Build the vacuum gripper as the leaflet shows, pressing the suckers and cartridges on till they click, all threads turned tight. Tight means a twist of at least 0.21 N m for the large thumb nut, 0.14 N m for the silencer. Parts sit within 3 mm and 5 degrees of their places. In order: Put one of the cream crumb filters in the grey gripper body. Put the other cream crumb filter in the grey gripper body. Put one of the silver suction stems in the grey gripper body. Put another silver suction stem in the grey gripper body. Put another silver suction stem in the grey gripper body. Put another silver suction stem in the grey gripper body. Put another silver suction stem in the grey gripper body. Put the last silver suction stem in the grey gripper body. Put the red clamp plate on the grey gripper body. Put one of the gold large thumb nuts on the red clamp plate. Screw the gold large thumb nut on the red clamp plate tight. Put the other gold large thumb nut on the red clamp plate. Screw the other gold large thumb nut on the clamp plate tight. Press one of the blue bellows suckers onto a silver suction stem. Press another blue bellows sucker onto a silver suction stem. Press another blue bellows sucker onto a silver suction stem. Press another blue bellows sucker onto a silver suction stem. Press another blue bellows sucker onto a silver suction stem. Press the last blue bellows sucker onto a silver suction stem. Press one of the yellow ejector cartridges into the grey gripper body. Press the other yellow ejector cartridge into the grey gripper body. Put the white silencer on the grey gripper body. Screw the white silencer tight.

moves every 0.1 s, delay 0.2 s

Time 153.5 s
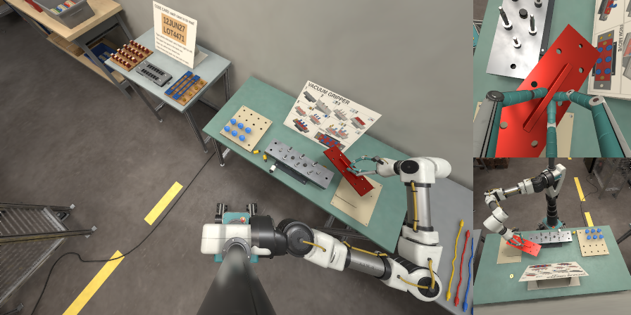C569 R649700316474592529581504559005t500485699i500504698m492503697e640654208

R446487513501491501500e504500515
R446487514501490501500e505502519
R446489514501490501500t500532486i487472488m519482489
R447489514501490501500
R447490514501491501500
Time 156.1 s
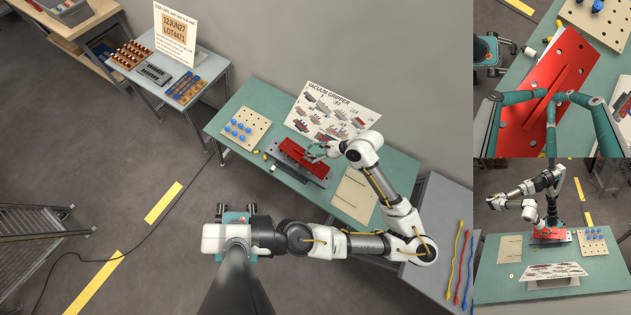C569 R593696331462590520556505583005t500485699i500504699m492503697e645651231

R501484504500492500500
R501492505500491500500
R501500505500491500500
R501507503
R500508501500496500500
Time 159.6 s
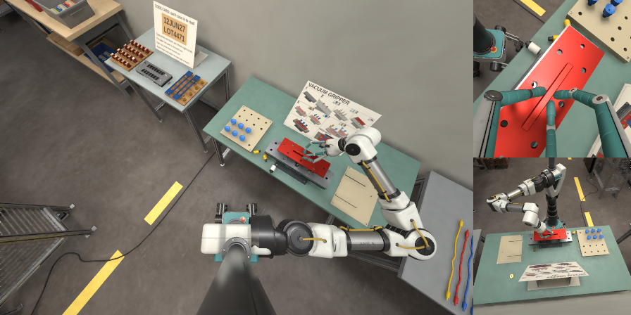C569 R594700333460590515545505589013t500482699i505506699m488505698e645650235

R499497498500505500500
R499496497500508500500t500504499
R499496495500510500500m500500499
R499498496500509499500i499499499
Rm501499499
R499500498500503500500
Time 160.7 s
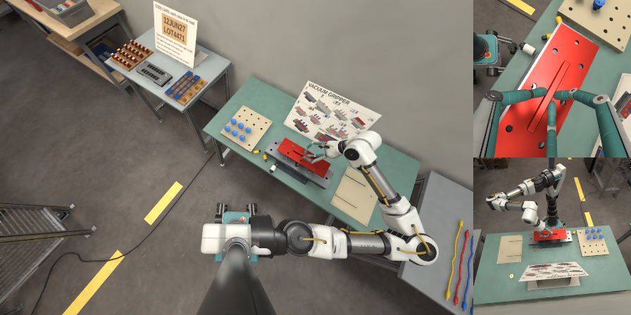C569 R594699333462590520556505583014t500483699i506506699m486507698e645650231

Ri498497501m498502501
Rt500503499i496496498m504499499
Rt500514495i484489491m516491494
Rt500524490i472482483m528484487
Rt500526489i472480482m527484486
Rt500517494i481485489m516490492
Rt500516495i482486490m515490493
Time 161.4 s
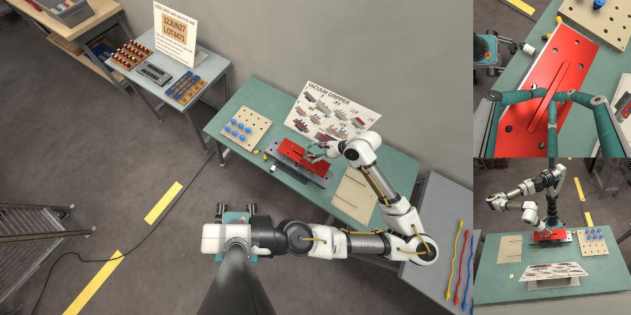C569 R594699333462590520556505583006t500485698i501505697m493505696e645650231

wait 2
R499496500
R499494501
R500492501
R500491502t500519493i479484488m518489491
R499492501t500521492i476482486m522487489
Rt500524490i474480483m525486487
R499495499
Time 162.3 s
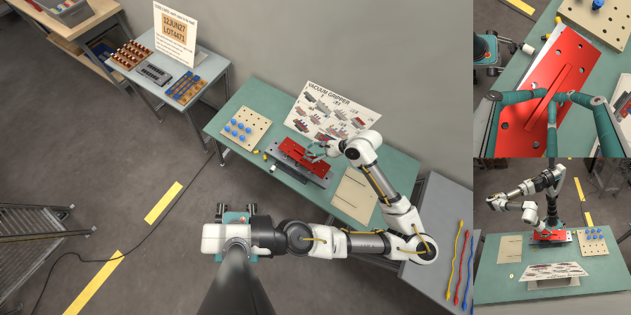C569 R594698333462590520556505583006t500485698i500505697m492504696e645650232

R499495498
hold
Rt500523491
hold
hold
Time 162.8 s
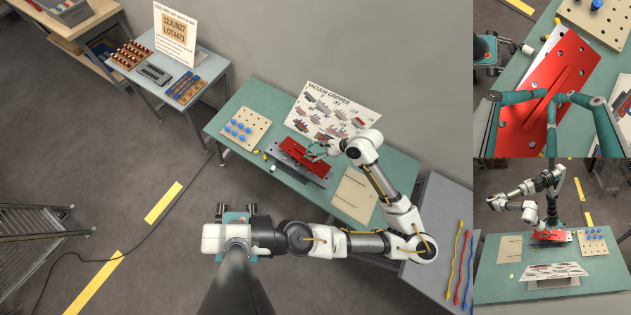C569 R594697333462590520556505583006t500486697i499505697m492504696e645650232

R498497498501499500500
R498497497502497499500
R497497495504495499500e501505493
R496498494506493499500
R495498493507491499500
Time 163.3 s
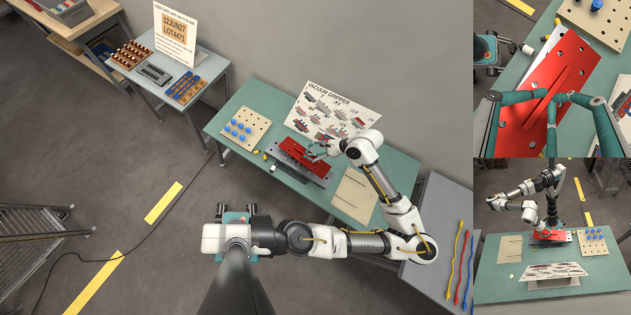C569 R594697333462590520555504583006t500486697i499505697m492504696e645650232

R495499493507491499500
R496501494505492499500
R497503495504494499500
R498506497
R498508498
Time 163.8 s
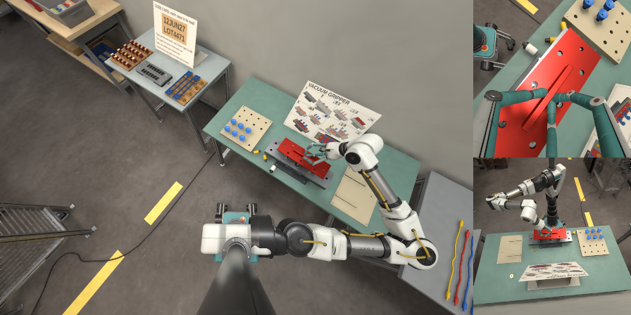C569 R592697331461589524546496589006t500486697i499505697m492504696e644652228

R499510498
R499512498
R499512499
R499510499
R499508499
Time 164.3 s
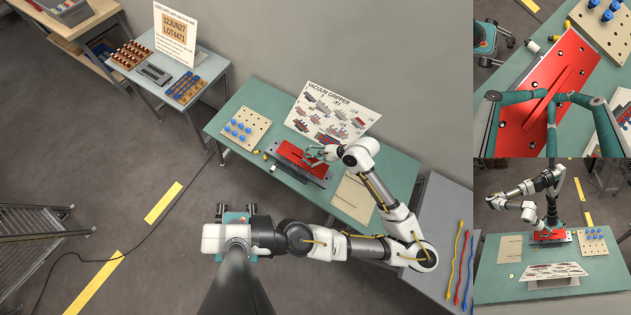C569 R592702331461589524543494590006t500486697i499505697m492504696e644652226

R499506499
R499504498
hold
hold
hold
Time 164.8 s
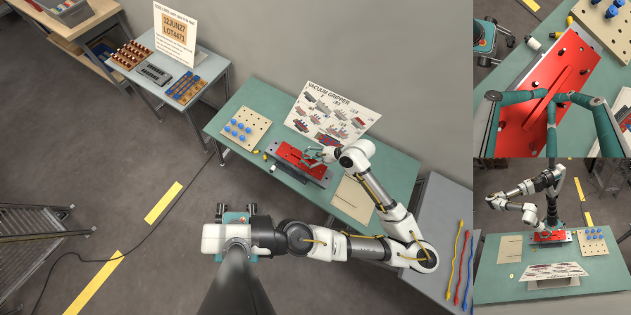C569 R592706331461589524543494590006t500486697i499505697m492504696e644652225

R499498499498503500500t500522492i477481485m524487489
R499499499496505500500t500519493i479483487m521489490
R499500500494509501500t500517494i482484489m519490492
R499501500492511502500t500516495i483485490m517491493
R499502499493510502500t500515495i484486490m516491493
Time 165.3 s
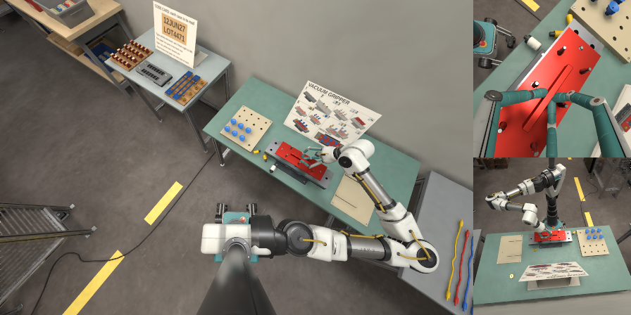C569 R592707331462589523546497589006t500486698i499505697m492504696e644652226

R499503499494508501500i484486490m515491493
R498505499t500514495i485486491m514492494
R498506498498503500500i485487491
R498504498
R499501498m513492494
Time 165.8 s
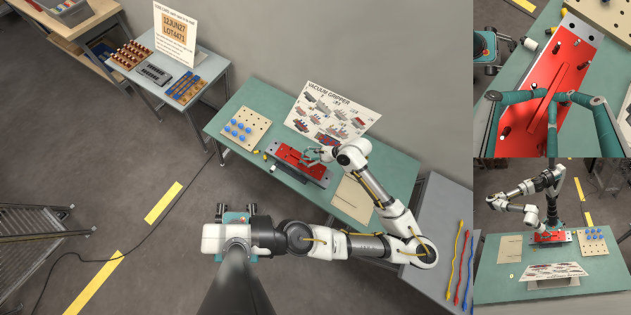C569 R592709331462590520555505583006t500485698i500505698m492505697e644651228

hold
Rt500513496i485487492
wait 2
R499500499t500507498i492494496m506496498
Rt500501500i499500500m500500501
Rt500499500i501501500m499501500
Rt500499500i501501500m499501500
Rt500498499i502500499m499500499
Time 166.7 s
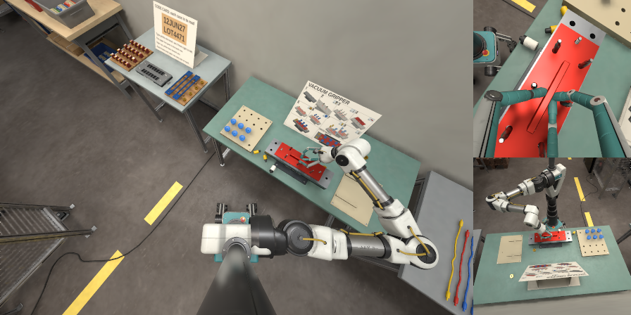C569 R593711331462590520556505583007t500484698i501505698m492505697e645651228

R498499499
hold
Rt500501500
Rt500502500
Rt500503500m499500500
Rt500503500
Rt500503500
Rt500503500i500499501
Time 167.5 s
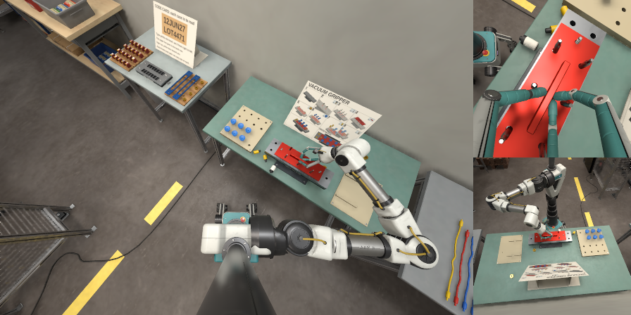C569 R592711331462591520556505583011t500484698i504507698m490507697e645651228

Rt500503500
R499497499m500499500
R499490499t500503499
R499482500
R501472499501499499500t500504499i499499499
R504467499501497499500
R511468498502492497500t500499501i503501500m499500501
R519473497503487495500t500496502i510504501m497502502
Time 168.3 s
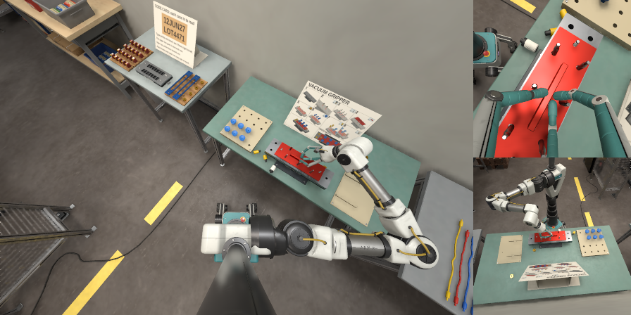C569 R593707331463591520556505583009t500487698i504506699m490507697e645651229

R527480497503482492500t500489501i516506501m491505502
R533487495504479491500t500486501i517507501m488507502
R535493495504478491500m489506501
R536498495503477491500i506503500
R536502495503477491500t500498500
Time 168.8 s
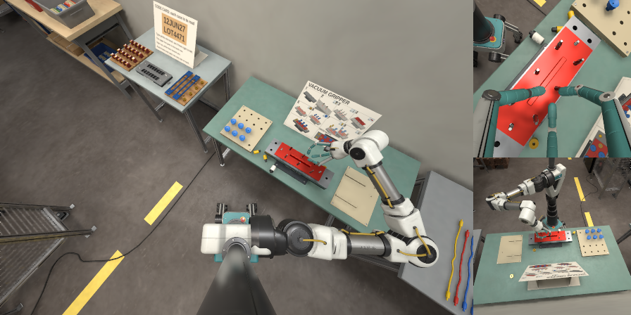C569 R601697330466592517540498591030t500477699i518512699m482511699e645651230

R536505496503477491500i501500500
R536508496503477491500e501503502
R536511495502477491500
R536516495502476491500
R535521495502476492500
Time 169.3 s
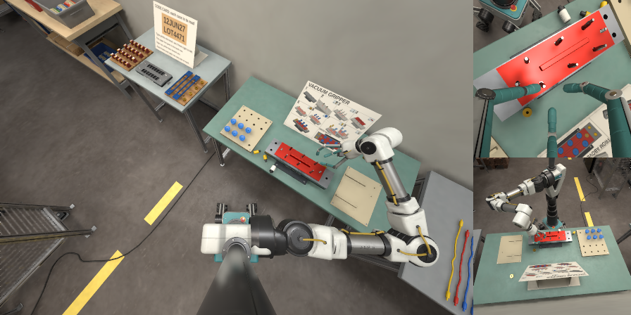C569 R616698328472595512509490599043t500472699i524514699m476514700e645651230

R535530495501476492500
R534538496501477493500
R528546497501480494500
R521550497501484495500
R512544497
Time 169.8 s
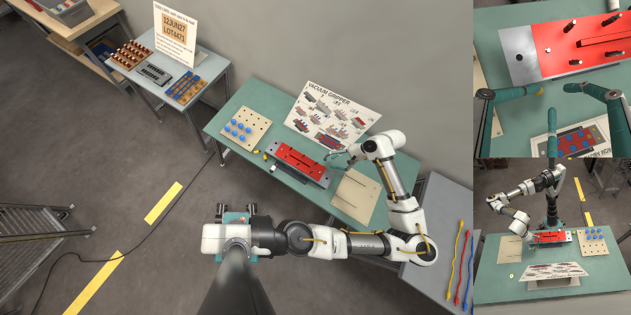C569 R632708326479598506475489596044t500472699i524514699m476514700e645651231

R506533497500495498500
R501519498
R499509499
hold
hold
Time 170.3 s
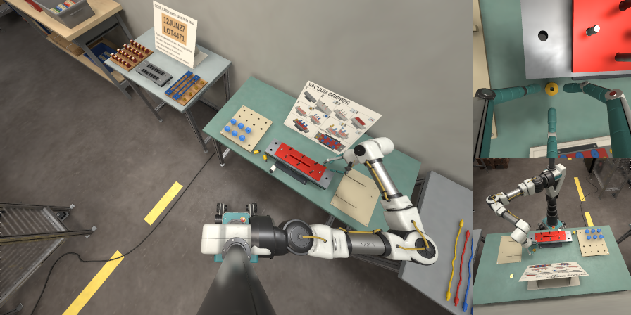C569 R638725325482598503461490591044t500472699i524514699m475514700e645651230

hold
R499498499
R499501499
R498506499
R497512499
R496517499
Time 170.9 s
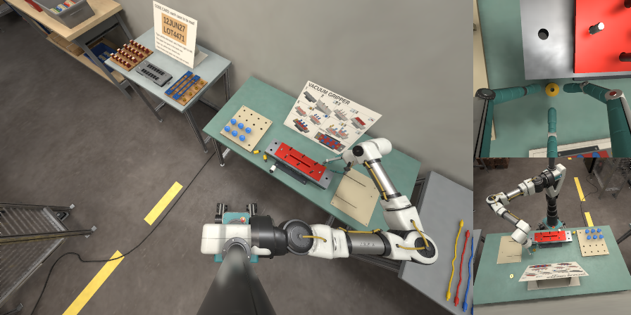C569 R638726325483598503461490591044t500472699i524514699m475514700e645651231

R495517500
R496516500
R496511500
hold
hold
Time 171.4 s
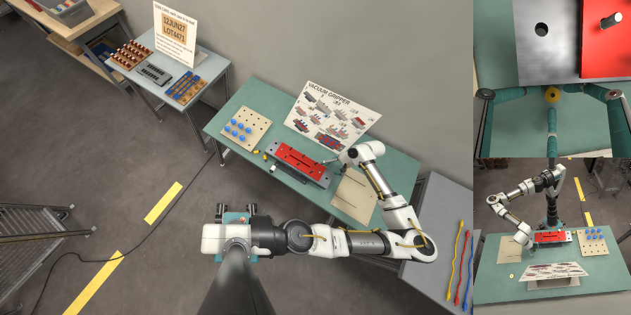C569 R636733326483598503461490591044t500472699i524514699m475514700e645651231

R499499499
Rt500505500i495497500m505497500
Rt500511500i491495500m509495500
Rt500504499i495497499m505497499
Rt500508498i490494497m510494497
Rt500511497i486491495m515491495
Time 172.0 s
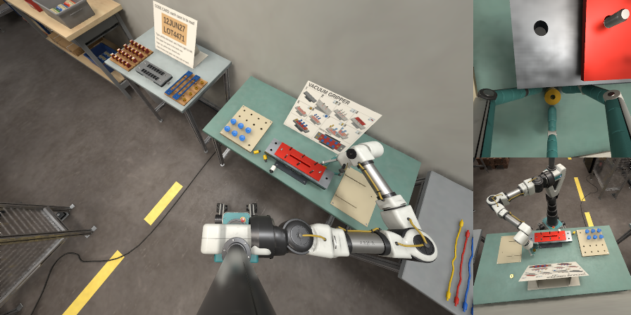C569 R636734326483598503461490591034t500477699i520512699m480512700e645651231

Ri486492496m514492496
hold
hold
hold
hold
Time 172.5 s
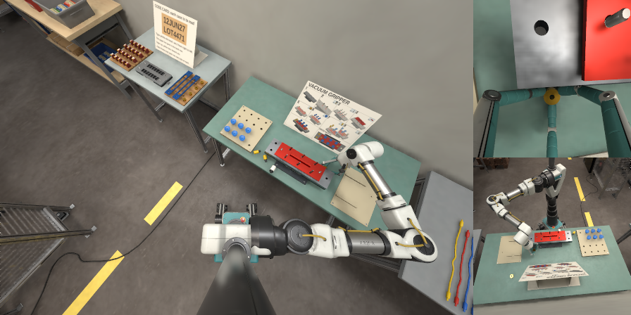C569 R636734326483598503461490591022t500482698i515509698m485509699e645651231

R499491500
R500484502
R501475512501498500500
R500470522500496500500
R489463533500493499500
R476458539500490499500
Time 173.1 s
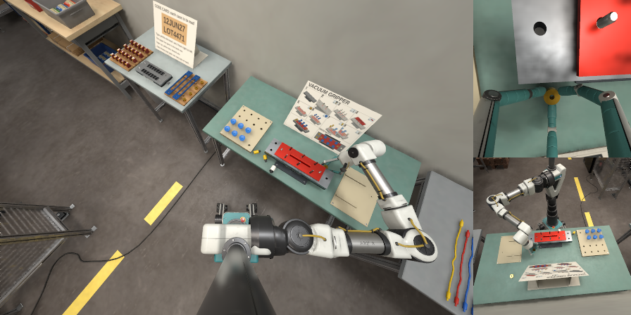C569 R637731327483598503460490591022t500482698i515509699m485509699e645651232

R461455539500487499500
R452456536500485499500e496496548
R444459531500484499500e495492547
R439461528500483500500
R436465524500483500500
